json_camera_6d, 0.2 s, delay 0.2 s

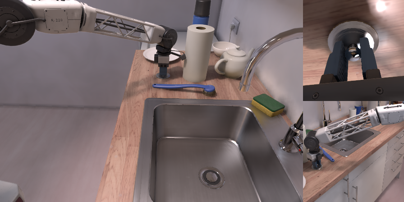R 62 -156 1098, -1 81 58, -4 58 -81, 21. Camera 1556, 0 -81 -59
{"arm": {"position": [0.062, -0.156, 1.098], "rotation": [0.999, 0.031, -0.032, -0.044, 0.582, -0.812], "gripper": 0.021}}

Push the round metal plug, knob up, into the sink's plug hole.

{"arm": {"position": [0.065, -0.164, 1.077], "rotation": [0.999, 0.032, -0.033, -0.045, 0.582, -0.812], "gripper": 0.001}}
